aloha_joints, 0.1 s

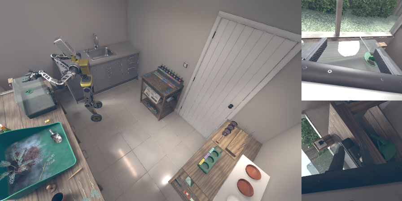R joints 99 -13 -115 133 56 -110 69, 288 2 162, 76 -9 -64, -63 15 -77, 35. L joints 118 77 -105 124 36 -54 -110, 541 330 410, 97 6 -25, 6 -100 0, 110. Torso joints 485. Base. Camera -535 1821 1475, -23 -64 -73, -97 23 11
[2.056, 1.353, -1.826, 2.156, 0.623, -0.939, -1.926, 1.00, 1.726, -0.232, -2.007, 2.315, 0.985, -1.923, 1.202, 0.32, 0.485, 0.000, 0.000, 0.000]

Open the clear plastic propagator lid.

[2.059, 1.365, -1.824, 2.164, 0.626, -0.936, -1.932, 1.00, 1.725, -0.237, -2.005, 2.313, 0.988, -1.927, 1.204, 0.32, 0.485, 0.005, 0.000, -0.018]
